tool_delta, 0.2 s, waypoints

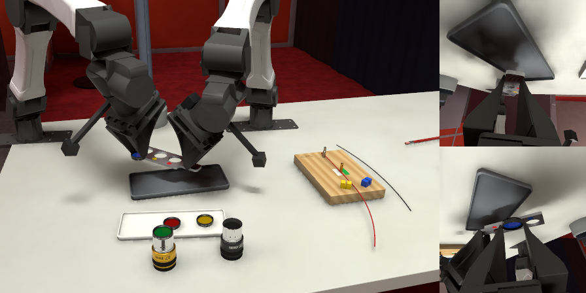R -160 388 774, 32 85 42, -78 -2 63, 30. L -52 417 781, -58 77 27, -46 -3 -89, 23. Camera 472, 0 44 90, 100 -1 0

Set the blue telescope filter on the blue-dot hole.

R479521512492501488498 L500500500500500500490
